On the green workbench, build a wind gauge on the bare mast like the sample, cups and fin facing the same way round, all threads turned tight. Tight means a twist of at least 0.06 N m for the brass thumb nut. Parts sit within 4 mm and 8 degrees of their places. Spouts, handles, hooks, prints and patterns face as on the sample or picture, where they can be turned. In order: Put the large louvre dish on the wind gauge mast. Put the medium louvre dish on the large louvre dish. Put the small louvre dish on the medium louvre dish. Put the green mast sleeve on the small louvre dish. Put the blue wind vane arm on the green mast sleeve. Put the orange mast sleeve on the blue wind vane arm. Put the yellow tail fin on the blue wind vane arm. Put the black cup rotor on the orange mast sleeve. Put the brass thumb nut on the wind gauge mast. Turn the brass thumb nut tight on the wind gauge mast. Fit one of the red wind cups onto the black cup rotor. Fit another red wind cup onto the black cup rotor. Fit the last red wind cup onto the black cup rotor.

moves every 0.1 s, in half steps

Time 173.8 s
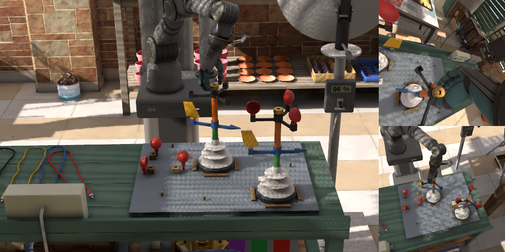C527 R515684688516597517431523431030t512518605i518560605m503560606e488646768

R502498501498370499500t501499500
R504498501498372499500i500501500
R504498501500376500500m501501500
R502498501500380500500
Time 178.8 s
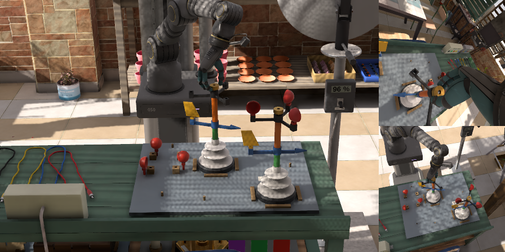C527 R515684688519597512417523450026t513520605i518558605m503559606e491649766

R501498498500388500500t500495500i500504500m500505500
R502498501500372500500t500497500i500503500m500503499
R504498501501368498500
R504498501499370497500
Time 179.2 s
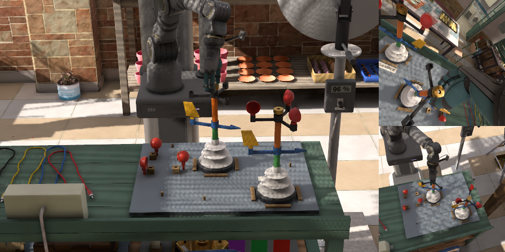C527 R515684688507597522469523408033t513516605i518562605m503562605e483641772

R502498501498376499500
R501498503498380499500
R501498503500382500500
R501500503500382500500
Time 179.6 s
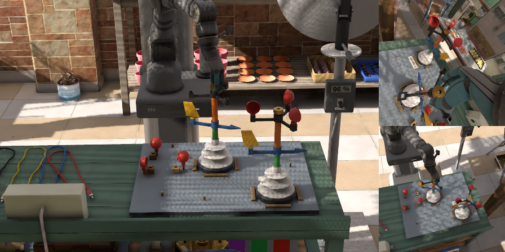C527 R515684689492597522533523409033t513516605i518562605m503562605e477639774

R499500502500380500500
R499500504501374498500
R499498504501374498500
R497498503501380498500
